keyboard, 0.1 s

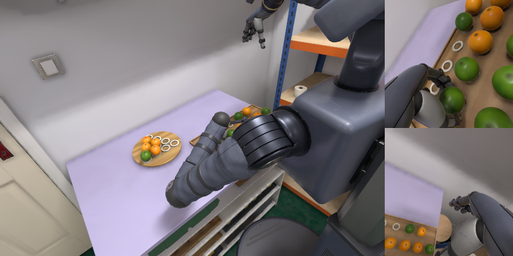R 219 253 844, 0 100 0, -38 0 92, 96, tips 15 -12 123, 21 106 124, 4 106 125, -13 107 122, -28 104 102. L 70 665 732, 0 100 0, 4 0 -100, 44, tips 15 -17 125, 24 -77 125, 6 -76 125, -10 -40 65, -21 -39 58. Base. Camera 706, -7 62 78, 99 11 0

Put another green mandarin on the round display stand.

L> a2 r8 w1 x17 thumb 0 -2 0 index 0 2 0 middle 0 2 0 ring 0 0 -1
